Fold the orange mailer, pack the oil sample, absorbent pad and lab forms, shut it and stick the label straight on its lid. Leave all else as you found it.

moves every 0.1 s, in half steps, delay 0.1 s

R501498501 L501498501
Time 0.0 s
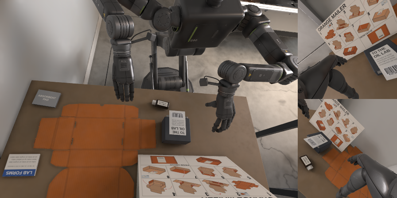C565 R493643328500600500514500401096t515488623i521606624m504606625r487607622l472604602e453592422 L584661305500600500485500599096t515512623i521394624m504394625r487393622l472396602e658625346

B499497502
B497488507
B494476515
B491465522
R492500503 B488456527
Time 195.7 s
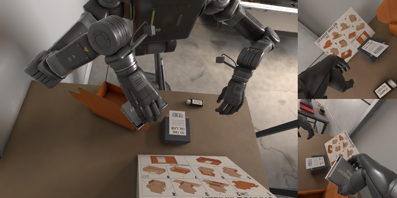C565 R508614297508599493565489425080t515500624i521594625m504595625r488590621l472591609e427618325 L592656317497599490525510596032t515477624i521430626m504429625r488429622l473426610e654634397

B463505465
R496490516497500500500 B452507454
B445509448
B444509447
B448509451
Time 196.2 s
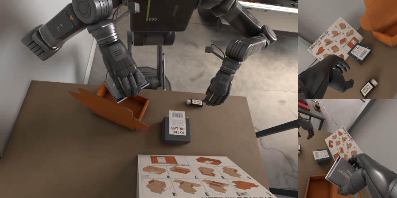C565 R489613324506599491553489416080t515500624i521594625m504595625r488590621l472591609e413617370 L576656331496599490540511591032t515477624i521430626m504429625r488429622l473426610e649634401

B459507460
B471505471
B487502486
hold
hold
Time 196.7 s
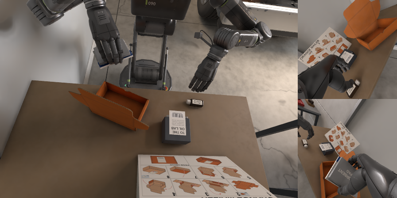C565 R479613345505599490544489411080t515500624i521594625m504595625r488590621l472591609e409618393 L566656343495599491549511586032t515477624i521430626m504429625r488429622l473426610e646635403

hold
hold
hold
hold
hold
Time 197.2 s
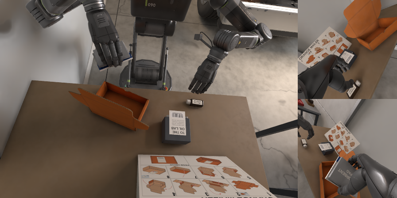C565 R479614344505599491544489411080t515500624i521594625m504595625r488590621l472591609e409618392 L566656342495599491549511587032t515477624i521430626m504429625r488429622l473426610e647634403

hold
hold
hold
hold
R503528491501488501500
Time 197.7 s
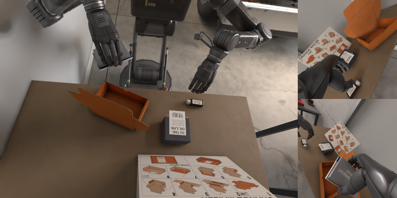C565 R479614344505599491544489411080t515500624i521594625m504595625r488590621l472591609e409618392 L566656341495599491549510587032t515477624i521430626m504429625r488429622l473426610e647634403

R505558477503474503500
R504586466504464504500t499517501i500490501m501494500r500498500
R506592462503462503500
R506598462504460504500
R507596463504460504500
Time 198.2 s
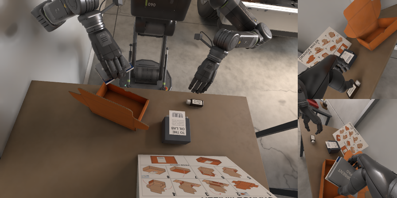C565 R480631337505600495564493424080t515499624i521594625m505595625r487590621l472591609e409628395 L566656341495599491549510587032t515477624i521430626m504429625r488429622l473426610e647634403

R507596463504460504500
R507594463502460504500
R508596461502460504500
R509596464502462504500
R506592473502470504500
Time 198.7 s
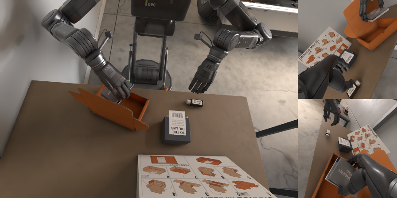C565 R482655327502600500587498450080t514499624i521594625m505595625r487590621l472591609e416637393 L566656341495599491549510587032t515477624i521430626m504429625r488429622l473426610e647634403

R504586481500478503500
R503584491499488501500
R501582499
R499578501t501517501
R499572501
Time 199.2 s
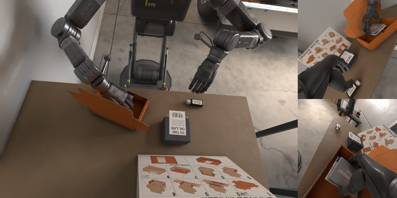C565 R483677324500600500592500462080t514499624i521594625m505595625r487590621l472591609e420645394 L566656341495599491549510587032t515477624i521430626m504429625r488429622l473426610e647634403

R499564501
R500550503
R500528503
Rm499497500r500497501
Rt501515500r500496501l500499500
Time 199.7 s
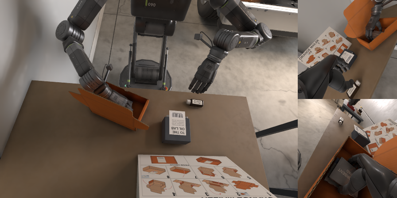C565 R483689324500600500592500462075t515502625i521592626m505592625r487590621l472591609e421649396 L566656342495599491549510587032t515477624i521430626m504429625r488429622l473426610e647634403

hold
Rr500497500
Rt500508500i500496500m500499500r500499500
Rt500500501i500499500m501500500r500501500l500501500
R499504501t500499500i500501500m500501500
R499502501t500499500i500502500m500502500r500502500
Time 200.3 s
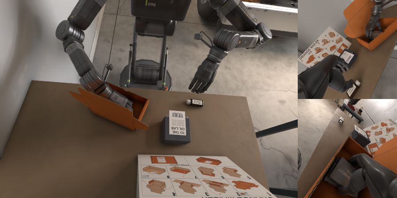C565 R483689324500600500592500462076t515501624i521592626m504592625r487590622l472590609e421649396 L566656342495599491549510587032t515477624i521430626m504429625r488429622l473426610e647634403

R499500501t500499500i500503500m500503500r500503500l500502499
R500498503t500499500i500503500m500503500r500503500l500503499
R500496503t500493500i500508500m500510500r500510500l500510495
Rt501492499m500508500r501510500l500510495
hold
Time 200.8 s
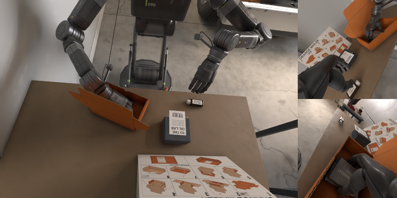C565 R483689324500600500592500462092t515494624i521600626m504600625r487598622l473597606e421649396 L566656341495599491549510587032t515477624i521430626m504429625r488429622l473426610e647634403

Rt500499500
Rl499504498
R499492501 L501500501500498500500t500504500i500496500m500497500r500497500l500497500
R499464501 L514516494501488499500t500509500i500491500m500491500r500491500l500491500
R500430503 L528534485506478497500t500514500i500486500m500486500r500487500l500487500
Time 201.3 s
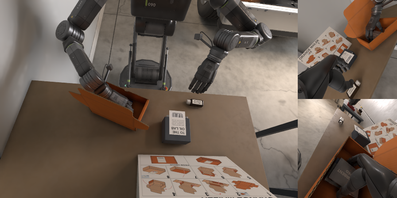C565 R483688324500600500592500462096t515491624i521602625m504603625r488603622l473601604e421648396 L566656341495599491548510587036t515478624i521428626m504428625r488427622l473425610e647635404

R500402503 L537550477508468497500t500514500i500487500m500486500r500486500
R500394506e486456479 L540554474508464497500i500491500
R496404513500510500500 L540556474508464497500m500496500l500497499
R495426523499522499500 L539552476508466497500l500497499
R493452531498532496500 L530540482506474497500
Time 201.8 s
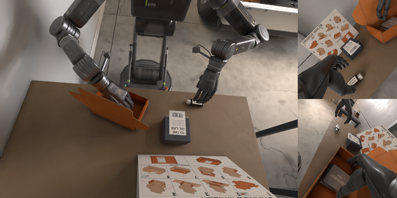C565 R483666325500600500591500458096t515491624i521602625m504603625r488603622l473601604e416640394 L576669335499600497523503597066t515494624i521413626m504413625r488412622l473412609e646639405

R491472536497536494500 L521526489503482497500
R492482539497538494500 L511512494501490499500
R493484537496538496500
R493484537496538496500
R493484537496538496500
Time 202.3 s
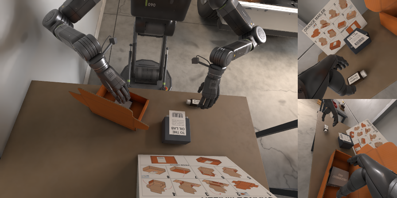C565 R481660333503600496575495435096t515491624i521602625m504603625r488603622l473601604e410640401 L580675333500600500512500599067t515494624i521413626m504413625r488412622l473410609e645641405

R493484537496536496500
R493484537497536497500
R493486534497534497500 L500498503
R495486528497530497500
R498492517
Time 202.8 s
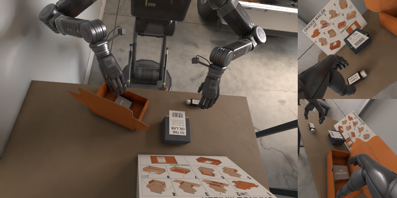C565 R479656342504599491549490413096t515491624i521602625m504603625r488603622l473601604e404639409 L580674333500600500512500599067t515494624i521413626m504413625r488412622l473410609e645640405

R499496507500506500500
hold
hold
hold
L500522503500502500500
